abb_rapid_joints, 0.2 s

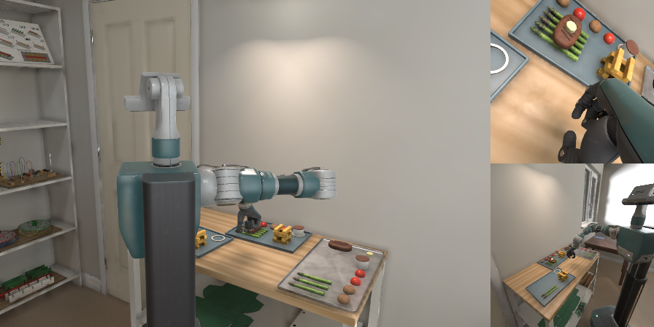R joints 66 81 -83 127 55 -81 99, 408 -316 94, -15 21 -97, 64 -72 -25, 9, tips 17 30 106, 18 63 107, 6 43 74, -10 40 66, -21 39 59. Torso joints 750. Base. Camera -922 28 691, 95 -24 -22, -24 -97 3
MoveAbsJ [66.2,81.4,-82.6,126.7,54.5,-80.7,99.3], vmax, fine, tool0;
g_MoveTo 8.6;
Set_thumb [17.4,29.8,106.1];
Set_index [17.9,63.4,107.5];
Set_middle [6.4,43.3,73.8];
Set_ring [-9.8,40.4,65.9];
Set_little [-21.3,38.7,59.3];
Set_torso [749.7];
Set_base [0.0,0.0,0.0];

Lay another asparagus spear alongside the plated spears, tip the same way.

MoveAbsJ [63.0,94.7,-83.8,131.3,52.8,-72.0,94.1], vmax, fine, tool0;
g_MoveTo 8.7;
Set_thumb [17.3,29.8,106.1];
Set_index [17.9,63.3,107.4];
Set_middle [6.4,43.5,73.7];
Set_ring [-9.8,40.7,65.5];
Set_little [-21.2,39.1,59.1];
